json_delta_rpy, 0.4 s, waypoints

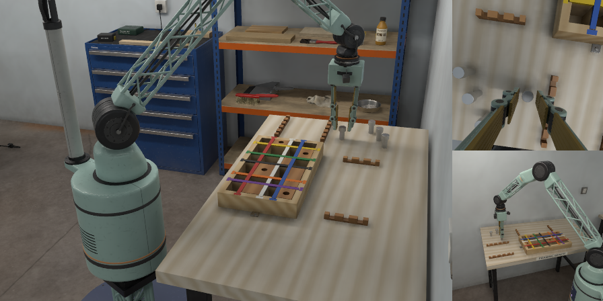R 779 -381 906, 0 0 -100, -43 90 0, 41. Base. Camera -787 -1360 1682, 62 65 -44, 71 -71 -4

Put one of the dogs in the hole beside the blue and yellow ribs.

{"arm": {"position": {"x": 0.2, "y": -0.3, "z": -2.8}, "rotation": {"roll": -0.1, "pitch": -0.1, "yaw": 0.0}}}
